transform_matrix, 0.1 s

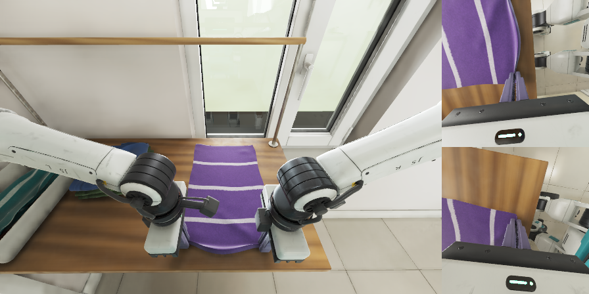R 298 -108 14, 1 4 -100, -100 -1 -1, 5. L 306 93 14, 1 -4 -100, -100 -1 -1, 5. Base. Head 0 42. Camera 153 0 469, 74 0 -67, 0 -100 0
right matrix: 0.015 -1.000 0.014 0.298 -0.999 -0.015 0.044 -0.108 -0.044 -0.014 -0.999 0.014; gripper: 0.005
left matrix: 0.009 -1.000 0.011 0.306 -0.999 -0.009 -0.039 0.093 0.039 -0.011 -0.999 0.014; gripper: 0.005
base: 0.000 0.000 0.000
head: 0.000 0.734

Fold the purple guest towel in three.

right matrix: 0.014 -1.000 0.009 0.301 -0.999 -0.014 0.045 -0.109 -0.045 -0.010 -0.999 0.011; gripper: 0.007
left matrix: 0.007 -1.000 0.010 0.309 -0.999 -0.007 -0.040 0.094 0.040 -0.010 -0.999 0.012; gripper: 0.007
head: -0.002 0.733
